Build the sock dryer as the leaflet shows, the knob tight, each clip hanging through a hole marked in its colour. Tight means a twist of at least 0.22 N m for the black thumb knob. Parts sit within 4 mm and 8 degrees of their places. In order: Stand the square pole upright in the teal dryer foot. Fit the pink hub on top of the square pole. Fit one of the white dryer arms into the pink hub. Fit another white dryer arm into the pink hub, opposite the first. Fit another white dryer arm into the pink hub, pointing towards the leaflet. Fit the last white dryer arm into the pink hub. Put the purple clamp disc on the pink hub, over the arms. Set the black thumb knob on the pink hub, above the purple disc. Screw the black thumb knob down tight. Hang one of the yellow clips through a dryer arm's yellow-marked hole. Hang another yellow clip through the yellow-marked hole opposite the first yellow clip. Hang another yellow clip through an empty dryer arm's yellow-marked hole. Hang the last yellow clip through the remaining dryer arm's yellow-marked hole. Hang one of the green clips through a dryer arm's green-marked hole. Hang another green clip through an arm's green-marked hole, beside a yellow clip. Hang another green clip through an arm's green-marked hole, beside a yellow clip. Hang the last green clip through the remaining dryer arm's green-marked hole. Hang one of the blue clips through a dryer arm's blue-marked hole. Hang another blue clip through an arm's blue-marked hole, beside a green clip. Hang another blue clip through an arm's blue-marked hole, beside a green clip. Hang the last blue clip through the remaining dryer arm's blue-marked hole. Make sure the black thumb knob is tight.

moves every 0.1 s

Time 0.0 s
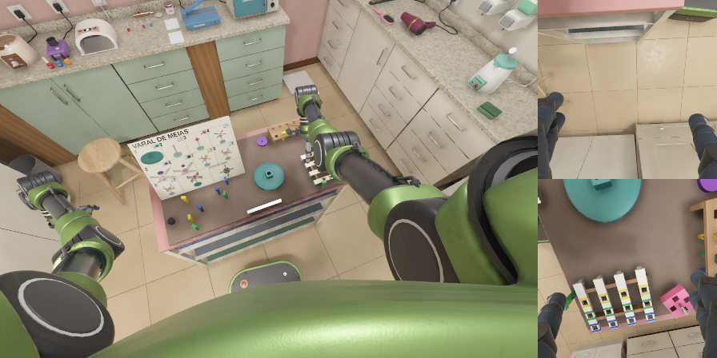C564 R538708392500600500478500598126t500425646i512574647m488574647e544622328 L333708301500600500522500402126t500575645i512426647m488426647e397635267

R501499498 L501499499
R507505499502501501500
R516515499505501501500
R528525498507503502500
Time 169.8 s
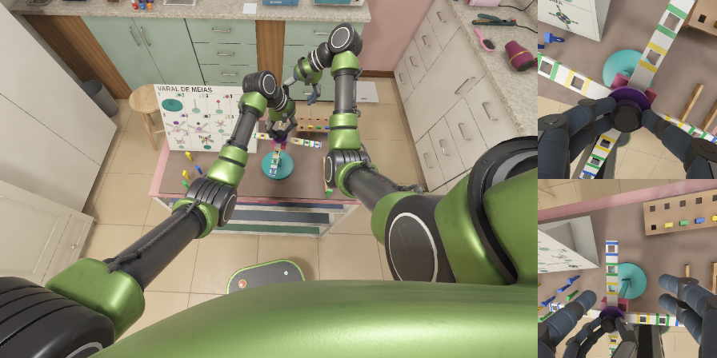C564 R526649404486599506599515492065t500458645i512541647m488541647e551630319 L510668379499600500599501517026t500522645i512479646m488478647e465627296

L499499498500473500500t500503500i500497500m500498500
L498499498500457500500
L499498498501451500500t500501500
L498499499501449500500i500498500m500499500
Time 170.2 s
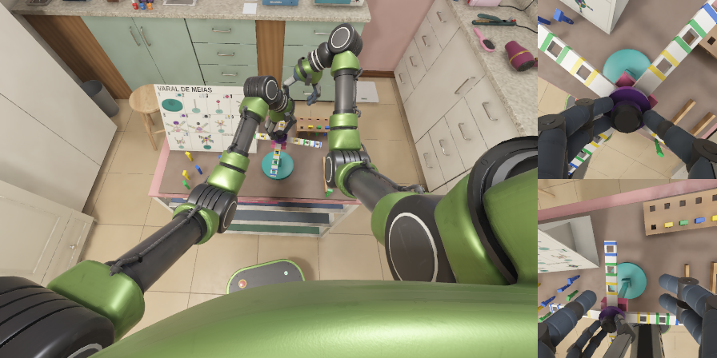C564 R526649404486599506599515492065t500458645i512541647m488541647e551631320 L510667380499600499587501550031t500525645i512477646m488476647e465630292

L499499499501451500500t500497500i500504500m500504500
L499499499501465500500t500496500m500505500
Lm500505500
Lt500501500i500499500m500501499
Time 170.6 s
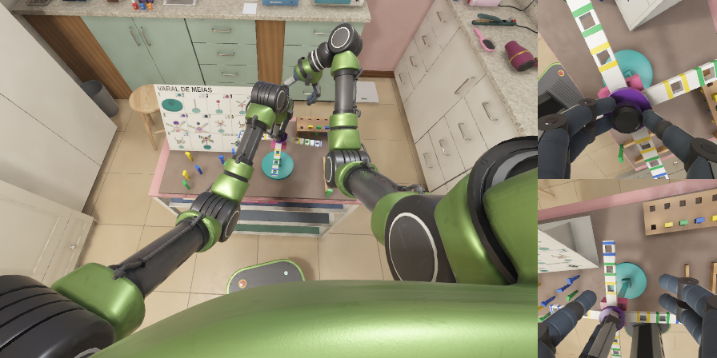C564 R526649404486599506599515492065t500458645i512541647m488541647e551630320 L509667380500600499558501582027t500523645i512480646m488478647e466633288

L499499498500503500500t500498500i500501500m500503499
L500499498500524500500t500494498i500503499m500506498
L500499499500546500500t500491497i500505498m500507498
L500499499500564500500
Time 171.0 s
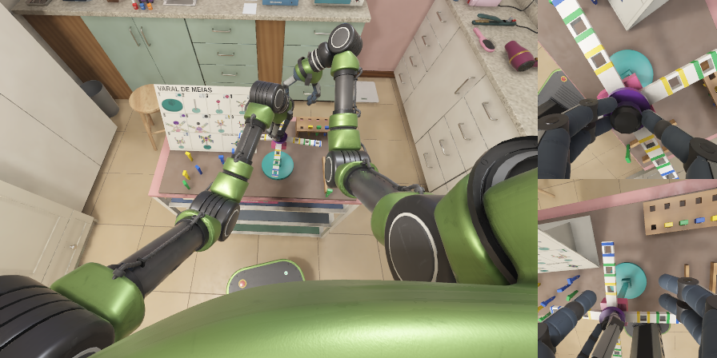C564 R526649404486599506599515492065t500458645i512541647m488541647e551630320 L510667379499600499566501575025t500522645i512481646m488478647e466632289

L501499500500568499500t500495498i500503499
L501498499500552498500t500499500i500501500m500502500
L501498499500528498500t500502501i500499501m500499500
L499498499500497499500t500503500i500497500m500498500
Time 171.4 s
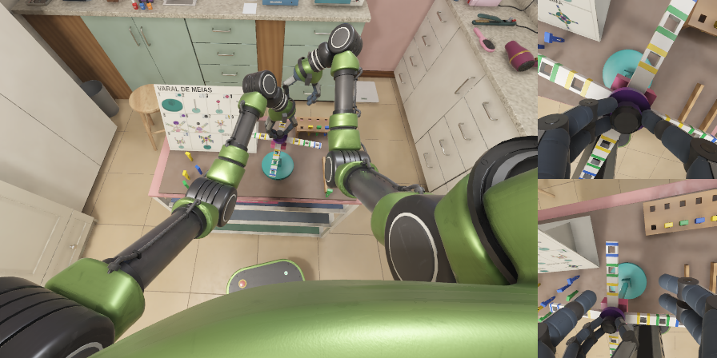C564 R526649404486599506599515492065t500458645i512541647m488541647e551630319 L510668379499600500599501517026t500522645i512481646m488478647e465627296

L499499498500473500500t500503500i500496500m500497500
L498499498500458500500
L499499498501451500500i500497500m500498500
L498499499501449500500i500497501
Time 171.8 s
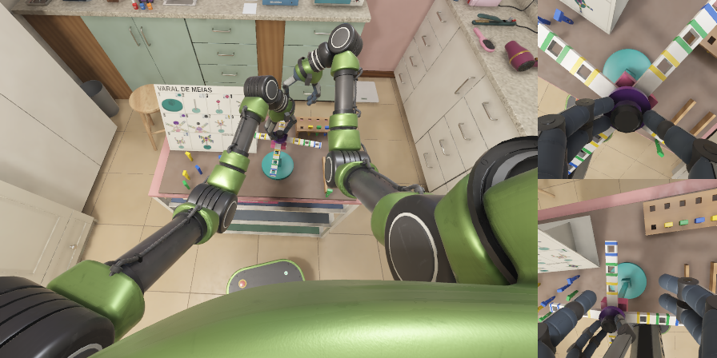C564 R526649404486599506599515492065t500458645i512541647m488541647e551631320 L510668379499600499587501549031t500525645i512477646m488475647e465630292

L499499499501451500500t500497501i500503501m500505500
L499499499501465500500
Lt500496501i500505500
Lt500499500i500501500m500502500
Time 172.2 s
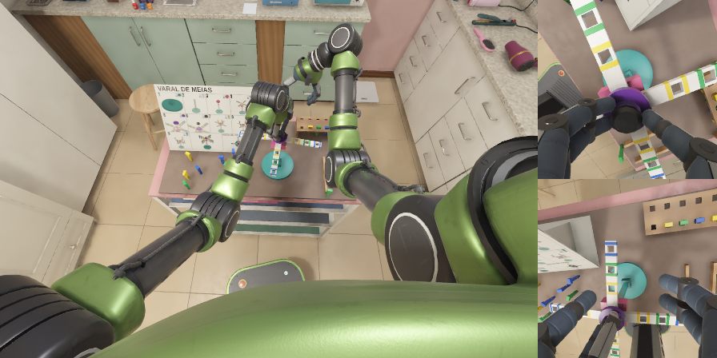C564 R526649404486599506599515492065t500458645i512541647m488541647e551630320 L510668380500600499558501581027t500523646i512480647m488478647e466633288

L499499499501503500500t500497499i500502499m500503499
L500499499500524500500t500494497i500504498m500506498
L500499499500546500500t500491497i500506498m500508497
L500499499500563500500
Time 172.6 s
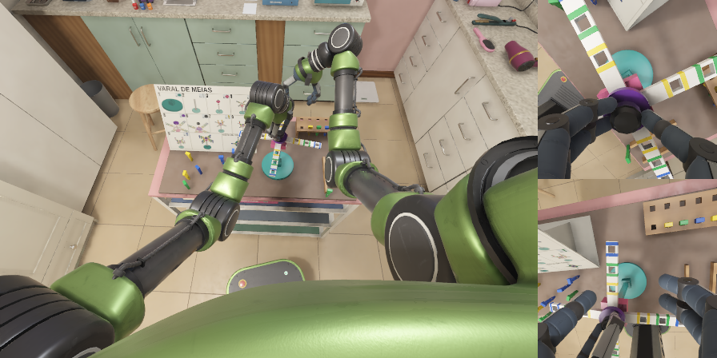C564 R526649404486599506599515492065t500458645i512541647m488541647e551630320 L510668380499600499572501570024t500522645i512481646m488479647e466632289

L501498499500568499500t500493498i500504499m500507498
L501498499500551498500t500494499m500506499
L501498499500530498500t500494498
Lt500495499i500503500
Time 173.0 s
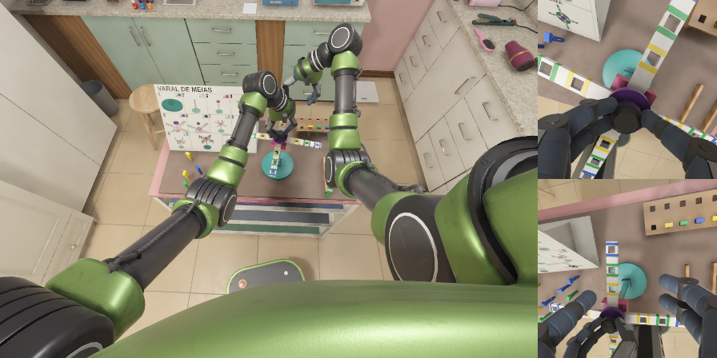C564 R526649404486599506599515492065t500458645i512541647m488541647e551630319 L510668379499600500599501517024t500522645i512481646m488479647e465627295

hold
Li500503499
Lm500506498
Lt500497499i500501499m500503499
L499499499500501500500t500499500i500500501m500499500
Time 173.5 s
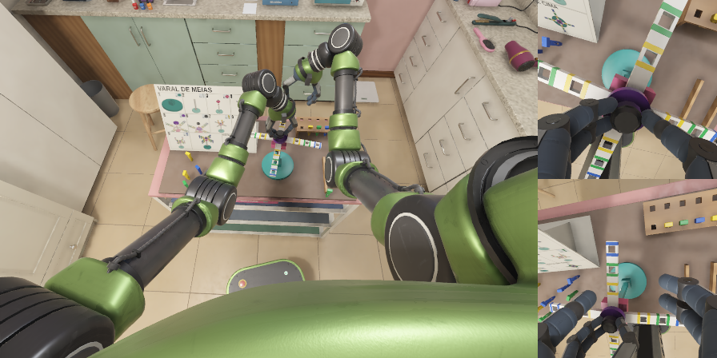C564 R526649404486599506599515492065t500458645i512541647m488541647e551630320 L510668380500600500599500514025t500522645i512481646m488479647e465626296

L499499499500493500500t500501500i500498500m500498500
L498499498500478500500t500503500i500497500m500497500
L498499498500462500500t500504500i500496500m500496500
L498499498500453500500m500497500
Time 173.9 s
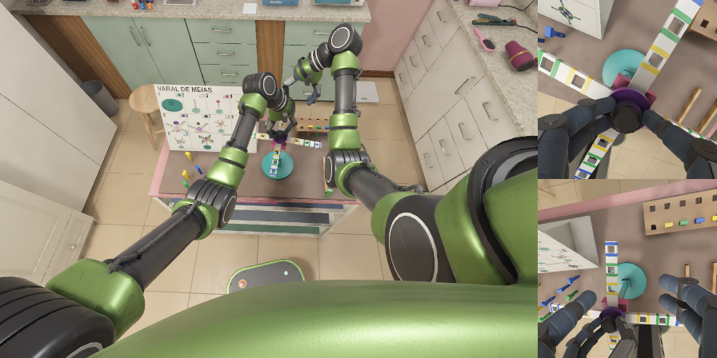C564 R526649404486599506599515492065t500458645i512541647m488541647e551630319 L510668380499600499597501525029t500524645i512479646m488476647e465628294

L498499498501449500500i500496500
L498499499501449500500
L499499499501457500500t500495500i500505500m500506500
L500499499501473500500i500505500
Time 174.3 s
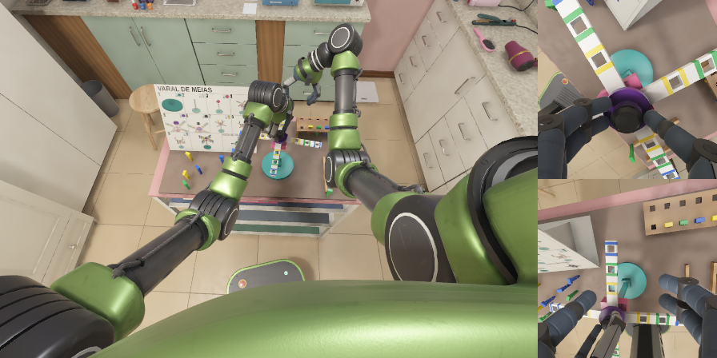C564 R526649404486599506599515492065t500458645i512541647m488541647e551630320 L510668380500600499565501576033t500526646i512476646m488475647e466632289

Lt500495500
L500500498500498500500t500499500i500501500m500502499
L499500498500513500500t500496498i500502499m500504498
L499500498500535500500t500493498i500504499m500506498
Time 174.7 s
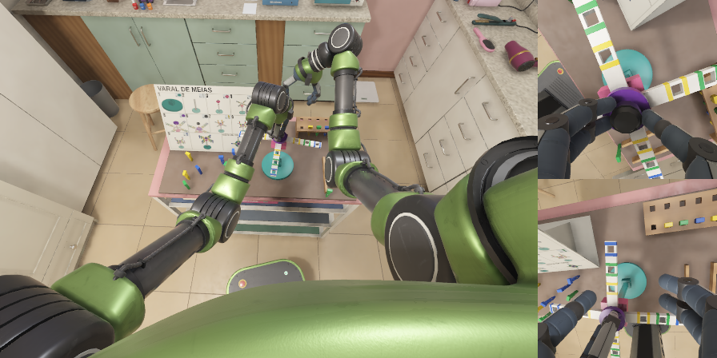C564 R526649404486599506599515492065t500458645i512541647m488541647e551630320 L510668380500600499559501581026t500522646i512480646m488478647e466633288

L499499499500556500500t500492497i500505498m500507498
L500499499500568500500
L501499500500561499500t500497499i500502499m500503499
L501498499500542498500t500501500i500499500m500501500
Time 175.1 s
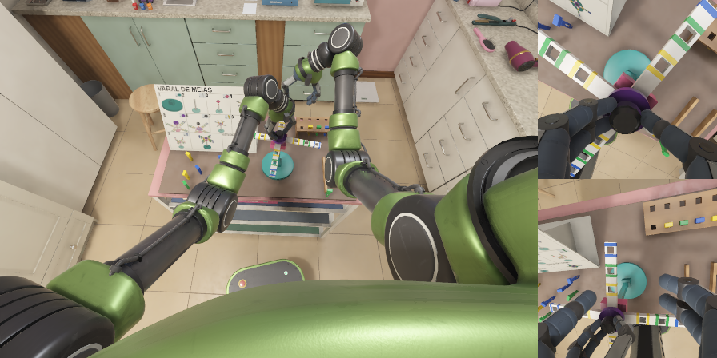C564 R526649404486599506599515492065t500458645i512541647m488541647e551630320 L510668379498600499595502531024t500521645i512481646m488478647e465628294

L500498499500513498500t500502500i500498500m500498500
L499498499500484499500t500503500i500497500m500497500
L499499498500464500500t500503500i500497500m500497500
L498499498501453500500
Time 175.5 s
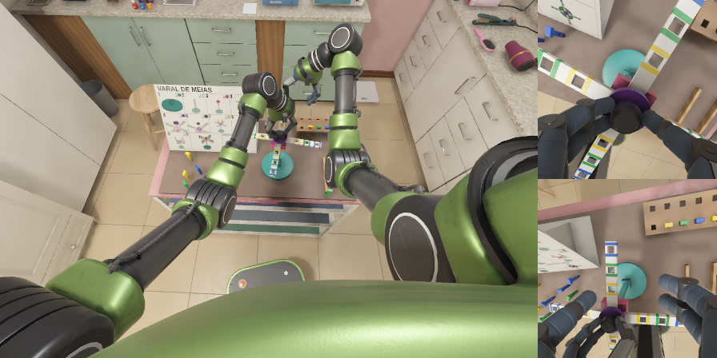C564 R526649404486599506599515492065t500458645i512541647m488541647e551631319 L510668379500600499597501525029t500524645i512478646m488476647e465628294

L499499498501449500500i500497500
L498499499501448500500
L499499499501457500500t500496501i500504501m500505500
Li500504501
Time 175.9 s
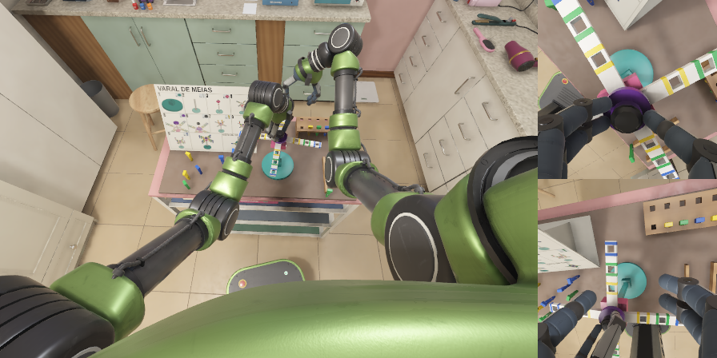C564 R526649404486599506599515492065t500458645i512541647m488541647e551630320 L510668380500600499565501576032t500525645i512476646m488475647e466632289

Lm500505500
L500499499500498500500t500499500i500501500m500501500
L500499499500513500500t500496498i500502499m500503499
L500499499500535500500t500493497i500505498m500506498
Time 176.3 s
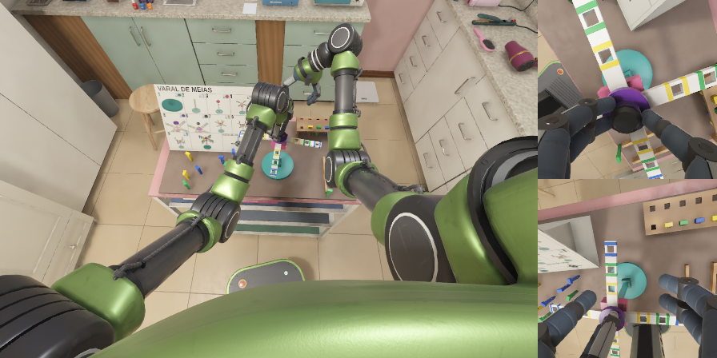C564 R526649404486599506599515492065t500458645i512541647m488541647e551630320 L510668380500600499559501581027t500523646i512479647m488478647e467633288

L500499499500555500500t500491497i500506498m500507498
L500499499500568499500
L500498499500561499500t500496499i500502499m500503499
L501498499500542498500t500501500i500499500m500500501
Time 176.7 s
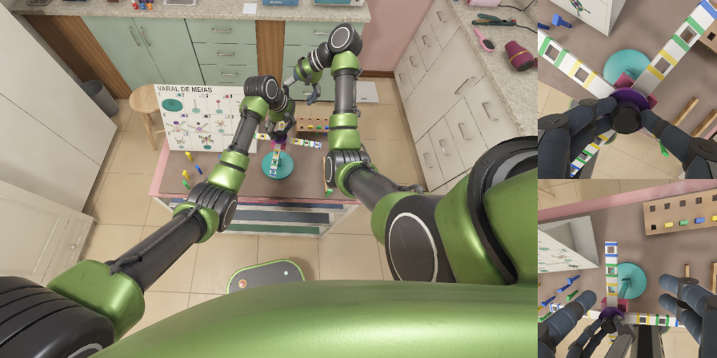C564 R526649404486599506599515492065t500458645i512541647m488541647e551630320 L510668380499600499595502531025t500521645i512480646m488478647e465628294

L500498499500513499500t500502500i500498500m500498500
L499498499500484499500t500503500i500497500m500497500
L498499498500464500500t500503500i500497500m500497499
L498499498501453500500t500503500i500497500
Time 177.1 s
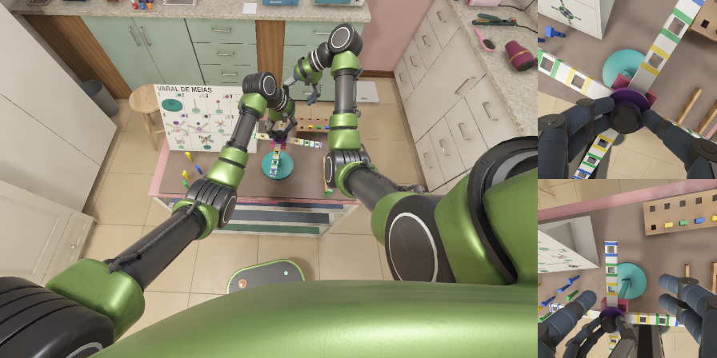C564 R526649404486599506599515492065t500458645i512541647m488541647e551631319 L510668379499600499597501525029t500524645i512478646m488476647e465628294

L499499498501449500500i500497500
L499499499501448500500
L499499499501457500500t500496500i500505500m500505500
Li500505500m500505500
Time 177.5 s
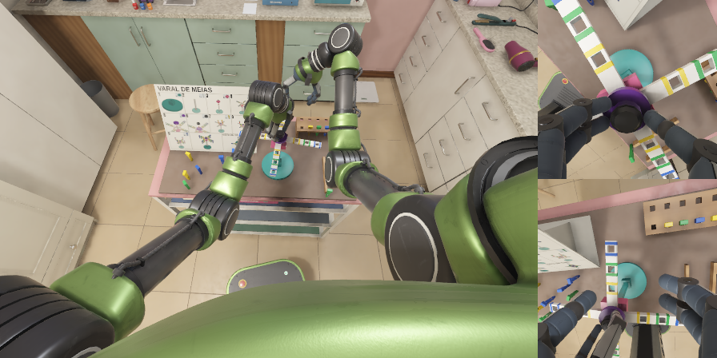C564 R526649404486599506599515492065t500458645i512541647m488541647e551630320 L510668380500600499565501576033t500526645i512476646m488475646e466632289

hold
L499499498500498500500t500496500i500504500m500505500
L499499498500513500500t500498499i500501499m500502499
L500499498500535500500t500495498i500503499m500504499
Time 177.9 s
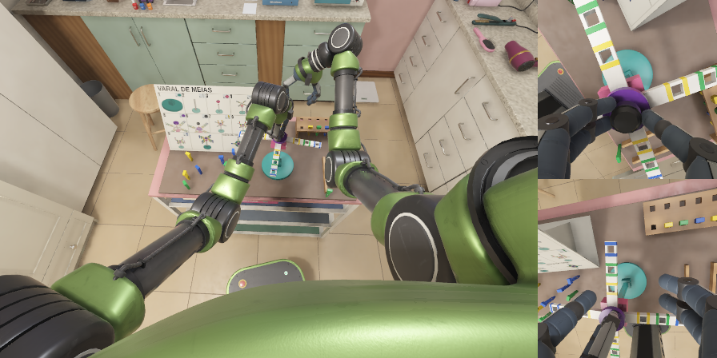C564 R526649404486599506599515492065t500458645i512541647m488541647e551630320 L510668380500600499559501581026t500523646i512480647m488478647e466633288

L500500499500556500500t500492497i500505498m500506498
L501499499500568499500
L501499500500561499500t500497499i500503499m500503499
L501498499500542498500t500501500i500499500m500500501
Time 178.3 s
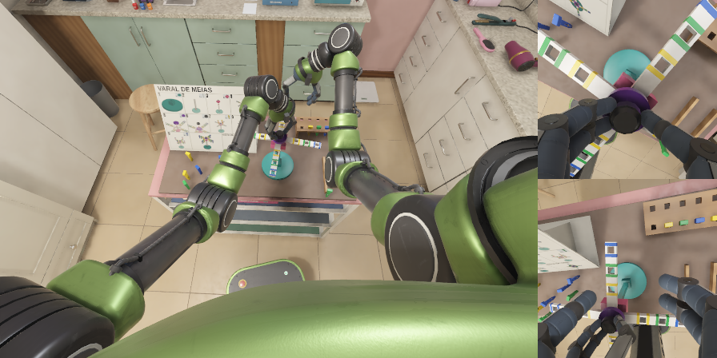C564 R526649404486599506599515492065t500458645i512541647m488541647e551630320 L510668379499600499595502531025t500522645i512480646m488478646e465628294

L500498499500513499500t500503500i500498500m500498500
L499498499500484499500t500504500i500496500m500497500
L498499498500464500500i500497500
L498499498501453500500t500501500i500497500
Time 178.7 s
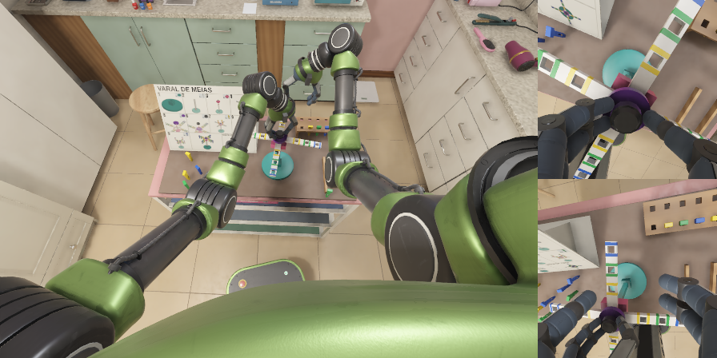C564 R526649404486599506599515492065t500458645i512541647m488541647e551631319 L510668379499600499595501531032t500526645i512477646m488476647e465628294

L498499498501449500500t500501501m500499500
L499499499501448500500m500499500
L499499499501457500500t500496501i500504501m500505500
hold
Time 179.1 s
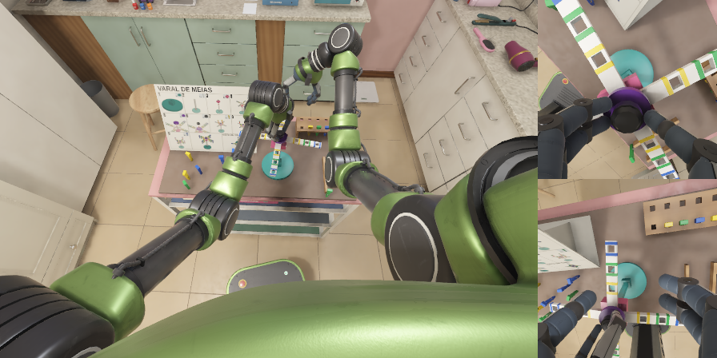C564 R526649404486599506599515492065t500458645i512541647m488541647e551630320 L510668380499600499565501576033t500526646i512476646m488476647e466632289

Lt500495500
Lt500499500i500501500m500501500
L499499499500513500500t500496499i500502499m500503499
L500499498500535500500t500493497i500505498m500506498
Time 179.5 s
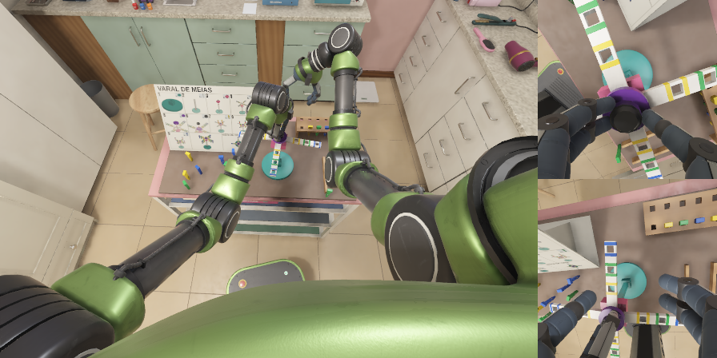C564 R526649404486599506599515492065t500458645i512541647m488541647e551630320 L510668380499600499558501581027t500523646i512479647m488478647e467633288

L500499499500556500500t500491497i500506498m500507498
L501499499500568499500
L501498500500561498500t500492498i500507498m500508498
L501498499500541498500
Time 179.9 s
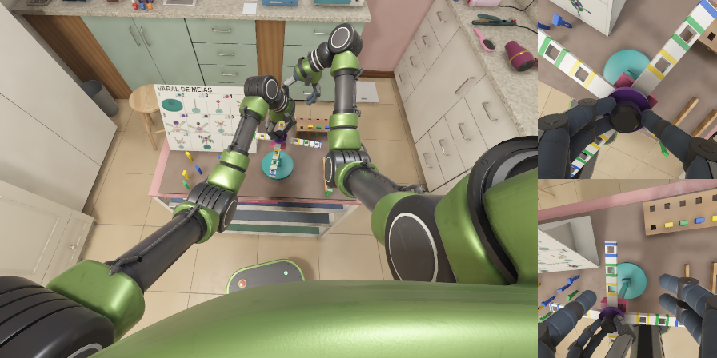C564 R526649404486599506599515492065t500458645i512541647m488541647e551630320 L510668379498600499592502539025t500522645i512480646m488479647e465628294

L500498499
Li500506498m500507498
hold
hold
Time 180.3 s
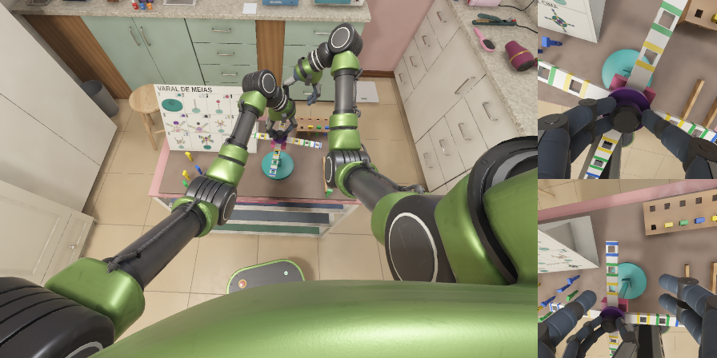C564 R526649404486599506599515492065t500458645i512541647m488541647e551631319 L510668379500600499599501514025t500522645i512480646m488479646e465626296

L499499499500501500500t500493498i500504499m500505499
L499499499500499500500t500498500i500501500m500502500
L499499499500485500500t500501500i500499500m500499500
L498499498500469500500t500502500i500498500m500498500
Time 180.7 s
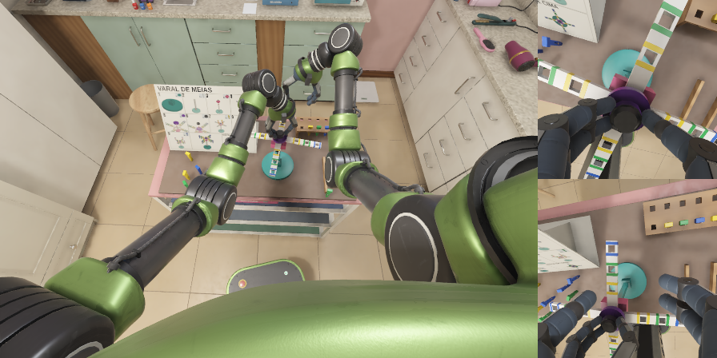C564 R526649404486599506599515492065t500458645i512541647m488541647e551630319 L510668380499600499599501516027t500523646i512479647m488478647e465626296

L498499498501457500500t500503500i500497500m500497500
L498499498501451500500t500503500i500497500m500497500
L498499498501449500500i500497500
L499499498501451500500t500495500i500505500m500505500
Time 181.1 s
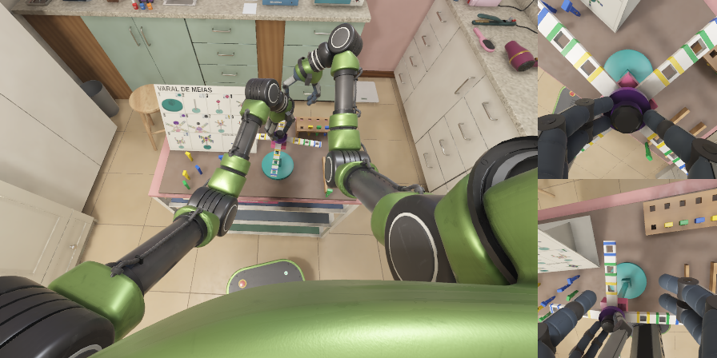C564 R526649404486599506599515492065t500458645i512541647m488541647e551630320 L510668380499600499579501561033t500526646i512476647m488475647e465631290

L500499499501465500500i500505500
hold
Lt500498499i500501499m500501499
L499500499500503500500t500495498i500503499m500503499
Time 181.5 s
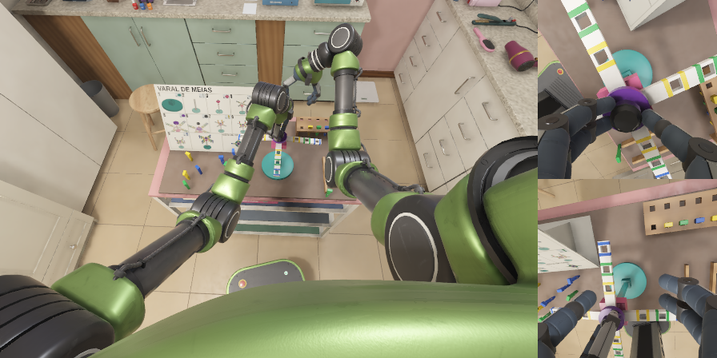C564 R526649404486599506599515492065t500458645i512541647m488541647e551630320 L510668380499600500557501582027t500523646i512479647m488479647e467633288

L499500498500524500500t500492497i500506498m500506498
L499500498500546500500t500491497i500507498m500507498
L500499499500564500500i500508498
L501499499500568499500t500495499i500505499m500504499
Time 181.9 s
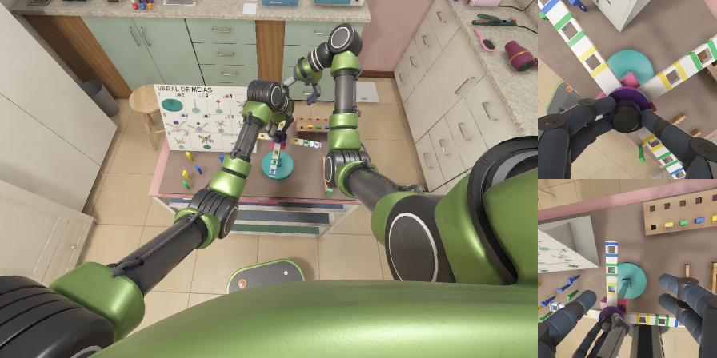C564 R526649404486599506599515492065t500458645i512541647m488541647e551630320 L510668379499600499577502563025t500522645i512479646m488479647e465631291

L501499500500552498500t500498500i500502500m500501500
L500499499500528498500t500501500i500499500m500499500
L499499499500497499500t500502500i500498500m500497500
L499499498500473500500t500504500i500496500m500496500
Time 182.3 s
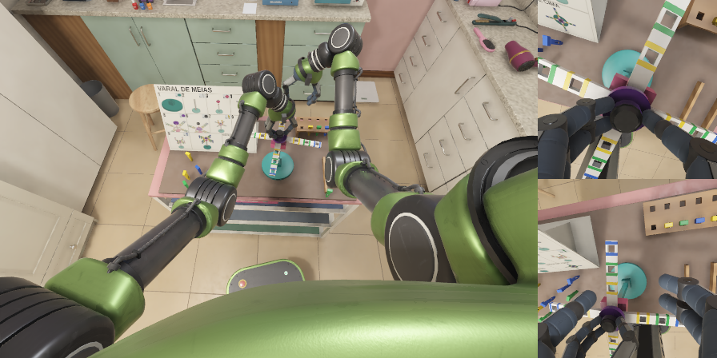C564 R526649404486599506599515492065t500458645i512541647m488541647e551630319 L510668379499600500598501517028t500523645i512478647m488478647e465627295

L499499498500458500500t500503500
L499499498500451500500m500497500
L498499499501449500500
L498499499501451500500t500496500i500505500m500505500
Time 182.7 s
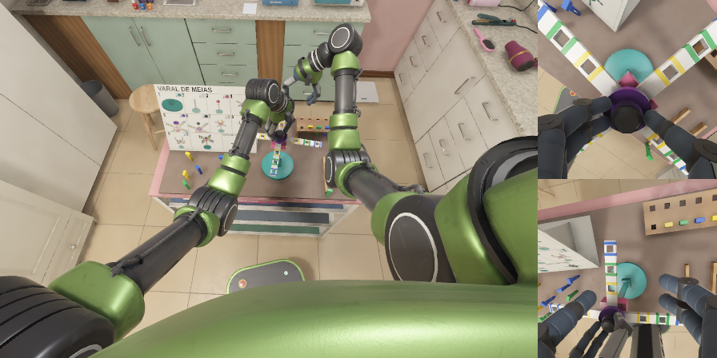C564 R526649404486599506599515492065t500458645i512541647m488541647e551631320 L510668380499600499579501561034t500526645i512475647m488475647e465631290

L499498499501465500500t500495500
Lt500495500i500506500
L500499499501494500500t500499500i500502500m500501500
L500499499501503500500t500497499i500502499m500503499
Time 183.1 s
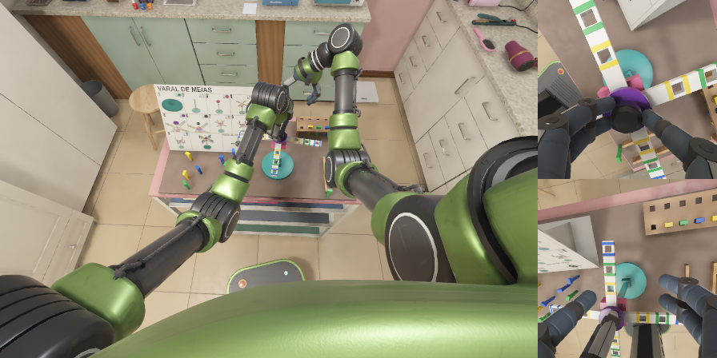C564 R526649404486599506599515492065t500458645i512541647m488541647e551630320 L509668380499600499557501582027t500523646i512479647m488478647e466633288

L500499498500524500500t500494498i500505498m500505498
L500499498500546500500t500492497m500506498
L500499499500563500500t500492497i500506498m500507498
L500498500500568499500t500494498i500504499m500505499
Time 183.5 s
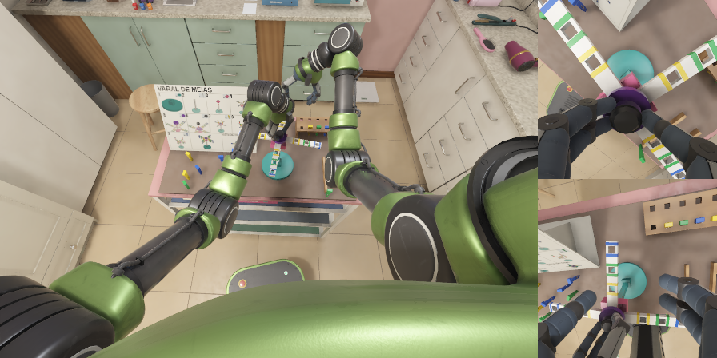C564 R526649404486599506599515492065t500458645i512541647m488541647e551630320 L510668379498600499583502556025t500521645i512480646m488479646e465631291

L501498500500552498500t500499500i500501500m500502500
L500498499500529498500t500502500i500499500m500499500
L500498499500497499500t500503500i500498500m500498500
L499498498500473500500t500504500i500496500m500496500
